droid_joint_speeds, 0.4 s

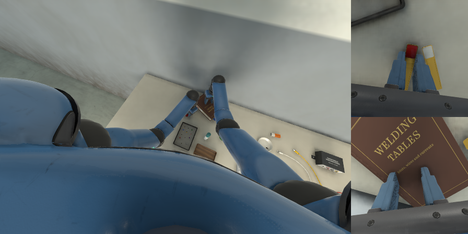R joints -12 37 52 0 -89 -12, 630 -99 47, 0 0 -100, -40 92 0, 40. L joints -24 17 81 0 -98 -12, 499 27 26, 0 0 -100, 59 81 0, 17. Torso joints 713. Base. Camera 85 17 816, 41 11 -90, 27 -96 0

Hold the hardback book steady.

[0.00, 0.00, 0.00, 0.00, 0.00, 0.00, 0.58, 0.00, 0.05, -0.07, 0.00, 0.02, 0.00, 0.87, -0.001, 0.000, 0.000, 0.000]
